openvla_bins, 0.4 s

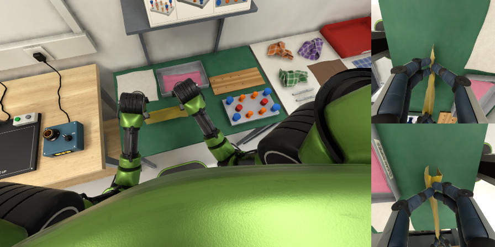R -16 -96 776, 0 37 93, 26 90 -36, 0, tips 0 -6 142, 12 6 144, -12 7 144. L -203 -50 758, 0 37 93, -25 -90 36, 0, tips 0 6 146, 12 -12 146, -12 -9 147. Base. Head -15 69. Camera 1630, 0 -36 -93

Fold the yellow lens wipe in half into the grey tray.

129 128 128 128 128 128 0 128 128 128 128 128 128 128 128 128 129 128 128 128 128 128 1 128 128 128 128 128 128 128 128 128 127 45 128 128 128
